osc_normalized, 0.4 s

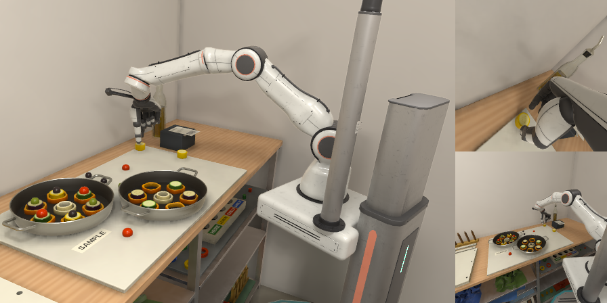R 793 226 71, 1 0 -100, 73 -68 1, 28, tips 21 32 176, 21 101 178, 9 62 105, -14 57 94, -30 56 84. Base. Camera -501 1053 599, 65 -68 -35, -70 -71 8

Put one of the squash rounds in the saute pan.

[-0.004, -0.002, -0.007, 0.000, 0.000, 0.000, 0.60, 0.000, 0.000, 0.000, 0.000, 0.000, 0.000, 0.000, 0.000, 0.000, 0.000, 0.000, 0.000, 0.000, 0.000, 0.000, 0.000, 0.000, 0.000]
